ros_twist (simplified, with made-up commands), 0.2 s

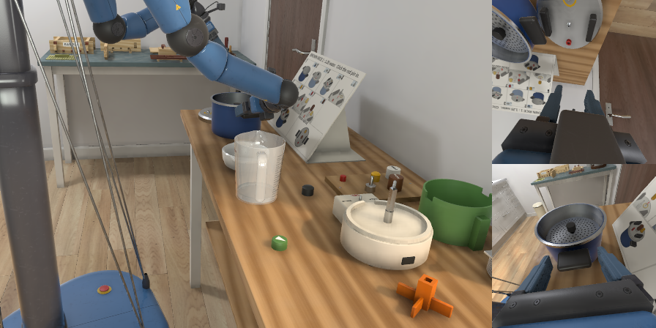R 549 -13 108, 4 89 -45, 100 -5 0, 86. L 596 318 241, 59 -18 -79, 30 96 1, 45. Base. Camera -113 -1240 488, 43 82 -37, 89 -45 5

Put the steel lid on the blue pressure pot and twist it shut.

right_twist: {linear: {x: 0.002, y: 0.023, z: -0.058}, angular: {x: -0.02, y: -0.03, z: 0.01}}
right_gripper: {position: 0.086}
left_twist: {linear: {x: 0.000, y: 0.000, z: 0.000}, angular: {x: 0.00, y: 0.00, z: 0.00}}
left_gripper: {position: 0.045}
cmd_vel: {linear: {x: 0.000, y: 0.000}, angular: {z: 0.00}}
